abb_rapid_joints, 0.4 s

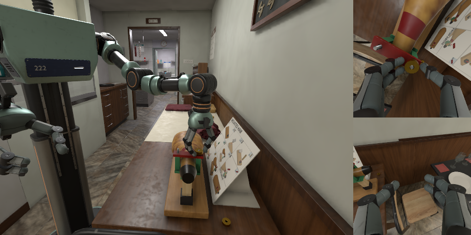R joints -3 11 132 17 -69 83, 548 -220 391, 84 19 -51, 25 -96 7, 52, tips 0 -36 145, 12 34 147, -12 34 147. L joints 56 -5 40 -3 -96 -119, 670 187 267, 0 0 -100, 55 84 0, 33, tips 0 26 146, 12 -24 147, -12 -24 146. Torso joints 865. Base. Camera 915 -295 556, -56 77 -30, 81 59 1
T_ROB_R: MoveAbsJ [-2.8,11.0,132.0,16.9,-68.9,82.9], vmax, fine, tool0;
T_ROB_R: g_MoveTo 52.4;
T_ROB_R: Set_thumb [0.0,-35.8,145.2];
T_ROB_R: Set_index [11.5,33.7,146.5];
T_ROB_R: Set_middle [-11.5,33.7,146.5];
T_ROB_L: MoveAbsJ [55.9,-4.9,40.1,-2.8,-96.0,-119.4], vmax, fine, tool0;
T_ROB_L: g_MoveTo 32.6;
T_ROB_L: Set_thumb [0.0,25.6,145.7];
T_ROB_L: Set_index [11.5,-24.1,146.8];
T_ROB_L: Set_middle [-11.5,-24.1,146.3];
Set_torso [864.8];
Set_base [0.0,0.0,0.0];

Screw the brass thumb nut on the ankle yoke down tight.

T_ROB_R: g_MoveTo 52.7;
T_ROB_R: Set_thumb [0.0,-36.1,145.2];
T_ROB_R: Set_index [11.5,33.5,146.6];
T_ROB_R: Set_middle [-11.5,33.5,146.6];
T_ROB_L: MoveAbsJ [55.3,-4.9,41.2,-2.8,-96.6,-67.9], vmax, fine, tool0;
T_ROB_L: g_MoveTo 32.5;
T_ROB_L: Set_thumb [0.0,25.1,145.7];
T_ROB_L: Set_index [11.5,-23.9,146.7];
T_ROB_L: Set_middle [-11.5,-24.0,146.2];
Set_base [-0.1,0.1,0.0];
